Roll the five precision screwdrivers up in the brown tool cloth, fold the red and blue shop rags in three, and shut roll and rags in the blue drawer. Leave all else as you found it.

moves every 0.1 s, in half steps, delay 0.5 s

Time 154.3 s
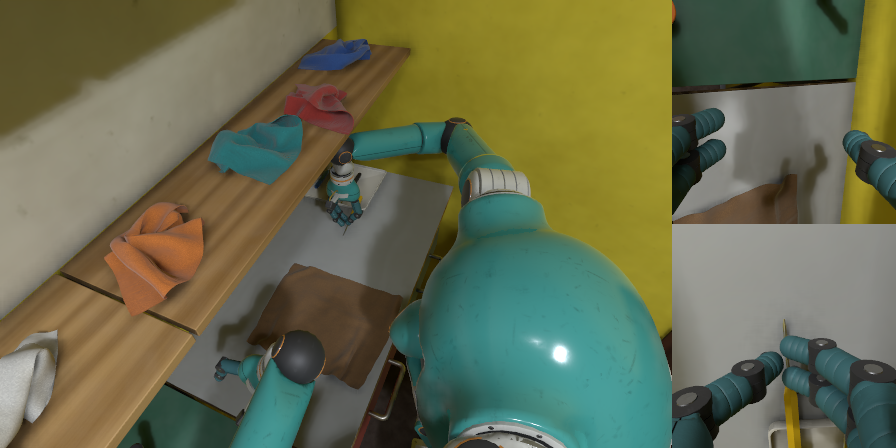C545 R490698448500600501409500541000t500491646i512505647m488505646e562647466 L444677321445582513426445538079t500549645i512453647m488452647e455640242

Rt500475508i500525507m500526507
Rt500449507i500550506m500550506
Rt500444502i500563499m500563499
Rt500461496
Rt500476493i500527493m500527493
Rt500486494
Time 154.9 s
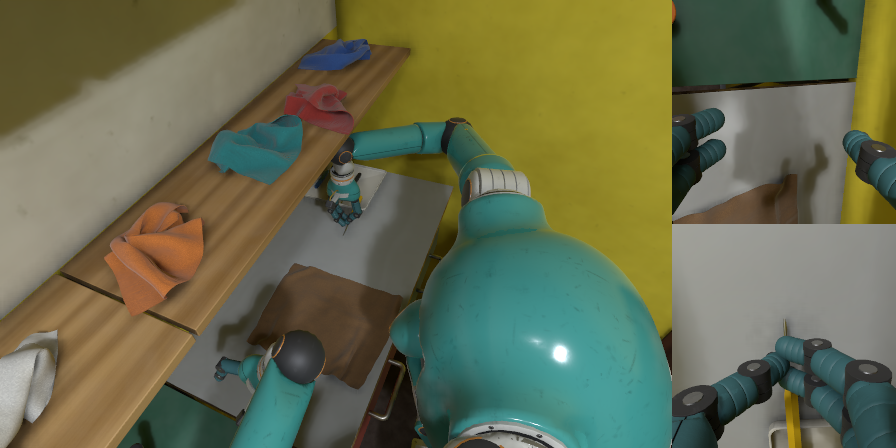C545 R490697448500600500409500541000t500494645i512503646m488503646e562647466 L444677321445582513426445538079t500549645i512453647m488452647e455640242

hold
Rt500500498i500498499m500498499
R503500507t500511500i500489500m500488500
R506502515t500514500i500488500m500488500
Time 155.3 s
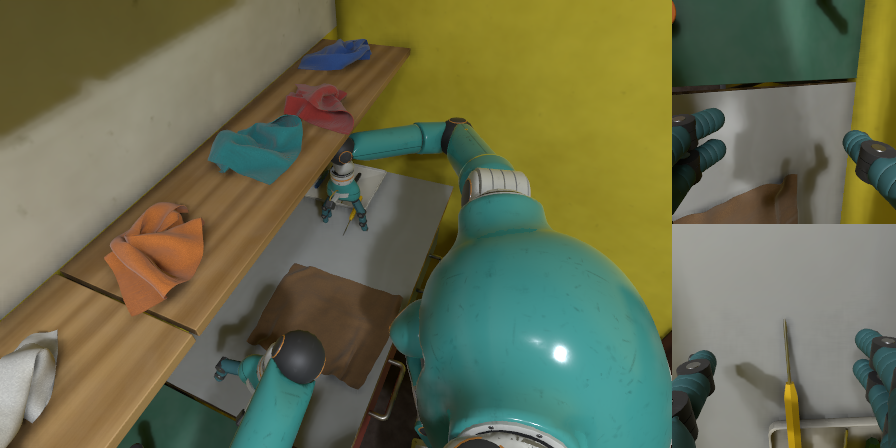C545 R490697448500600500409500541108t500438651i512563651m488563651e562647466 L444677321445582513426445538079t500549645i512453647m488452647e455640242

R508502524500498500500t500511500i500489500m500489500
R509504530t500507500i500489500m500489500
R511504532500498500500t500505500i500489500m500489500
R511504534500498500500t500504500i500489500m500489500
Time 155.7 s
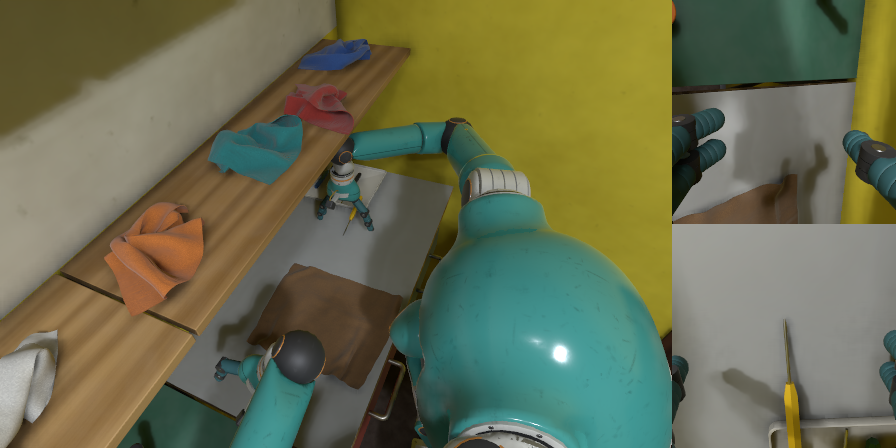C545 R490697448500600500409500541126t500426646i512573647m488573647e562647466 L444677321445582513426445538079t500549645i512453647m488452647e455640242

R513504532t500506499i500489498m500489497
R513504532500498500500t500507499i500489493m500489493
R508502526t500508500i500488488m500487487
R505500517t500509498i500488486m500488487
